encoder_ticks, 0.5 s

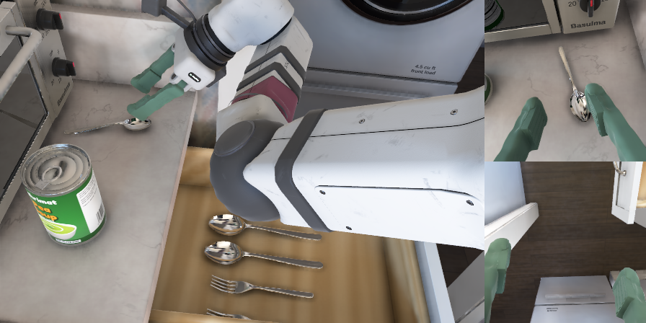R joints 89 -5 33 -163 115 -149, 524 63 1183, 0 0 -100, 0 100 0, 100. L joints 5 50 79 6 -100 -73, 289 660 994, -28 66 -70, 90 43 4, 40. Torso joints 872. Camera -115 377 1416, 62 19 -76, 37 -93 7
3065,1987,2425,196,3353,350,100,2105,2621,2947,2118,914,1212,40,872

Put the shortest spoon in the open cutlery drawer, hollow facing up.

3068,1988,2418,197,3350,349,100,2133,2597,2884,2038,950,1145,40,872
